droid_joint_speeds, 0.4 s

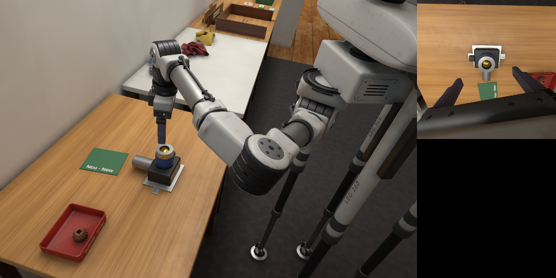R joints -52 98 75 117 -104 -99 121, 657 -56 208, 1 -1 -100, 15 99 -1, 110. Torso joints 621. Base. Camera 661 617 718, -16 -76 -63, -99 12 10

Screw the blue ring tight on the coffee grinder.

[-0.01, 0.05, 0.01, -0.01, -0.03, 0.03, 0.01, 0.00, 0.001, 0.000, 0.000, 0.000]
